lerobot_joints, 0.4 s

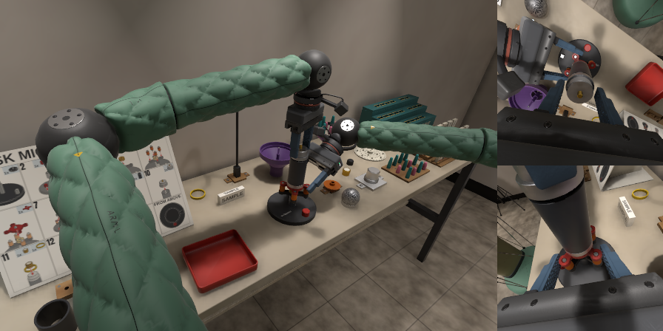R joints 93 52 -96 106 -38 60 108, 714 -112 92, -26 78 -57, 95 32 0, 66. L joints 104 20 -86 99 104 -97 -68, 706 -87 211, 0 0 -100, -53 85 0, 52. Torso joints 463. Camera 104 273 587, 80 -28 -54, -31 -95 4
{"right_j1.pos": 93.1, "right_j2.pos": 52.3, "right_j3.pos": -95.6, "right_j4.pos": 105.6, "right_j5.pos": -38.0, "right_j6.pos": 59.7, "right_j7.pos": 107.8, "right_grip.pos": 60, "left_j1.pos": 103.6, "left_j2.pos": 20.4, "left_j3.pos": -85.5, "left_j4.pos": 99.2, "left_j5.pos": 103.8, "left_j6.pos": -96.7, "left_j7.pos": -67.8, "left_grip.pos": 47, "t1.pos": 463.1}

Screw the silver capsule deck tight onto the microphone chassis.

{"right_j1.pos": 93.1, "right_j2.pos": 52.3, "right_j3.pos": -95.6, "right_j4.pos": 105.6, "right_j5.pos": -37.9, "right_j6.pos": 59.8, "right_j7.pos": 107.8, "right_grip.pos": 51, "left_j1.pos": 106.8, "left_j2.pos": 20.6, "left_j3.pos": -89.4, "left_j4.pos": 99.2, "left_j5.pos": 106.2, "left_j6.pos": -93.6, "left_j7.pos": -15.6, "left_grip.pos": 47, "t1.pos": 462.8}
